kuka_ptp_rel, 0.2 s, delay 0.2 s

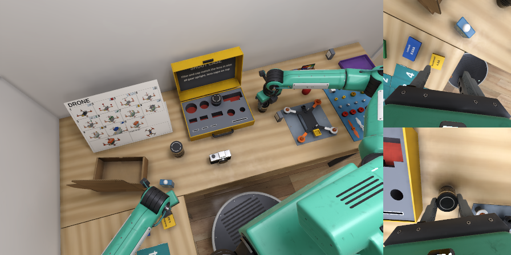R joints 73 56 -91 104 -103 78 -130, 552 -308 57, 0 0 -100, 0 -100 0, 46. L joints 105 82 -118 142 -99 80 -119, 343 335 151, 1 0 -100, 0 -100 0, 77. Torso joints 654. Base. Camera 189 226 1097, 39 -14 -91, -49 -87 -8

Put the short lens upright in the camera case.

R: PTP_REL {A1 1.18, A2 0.42, A3 0.70, A4 0.84, A5 1.03, A6 1.52, A7 0.10}
R: GRIP(36.4)
L: PTP_REL {A1 0.00, A2 0.05, A3 -0.01, A4 0.03, A5 -0.03, A6 0.00, A7 -0.02}
